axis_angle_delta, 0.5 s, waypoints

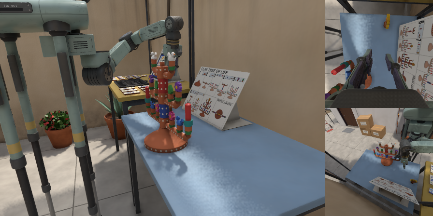R 600 -9 266, -1 22 -98, 100 4 0, 35. Base. Camera 184 -1040 408, 31 91 -29, 94 -34 -5

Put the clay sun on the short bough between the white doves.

position: 4.2 15.4 -10.7; rotation: 0.99 0.02 -0.13 13.2
base: 0.0 0.0 0.0
